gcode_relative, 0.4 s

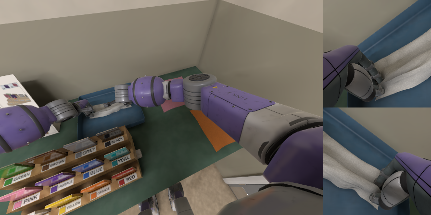R 575 82 21, 3 0 -100, 99 13 3, 2, tips 16 38 123, 21 54 125, 4 55 125, -13 50 122. L 552 278 22, 3 1 -100, -99 -14 -3, 3, tips 15 -37 124, 21 -54 125, 4 -55 126, -13 -49 122. Base. Head -15 55. Camera 141 -19 541, 56 -15 -82, -26 -97 0

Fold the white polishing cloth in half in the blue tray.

T1 G91 G1 X-0.1 Y0.1 Z-2.2 A0.0 B0.0 C0.0 S0.0
T2 G91 G1 X-0.2 Y0.2 Z-1.7 A0.0 B0.0 C0.0 S0.0
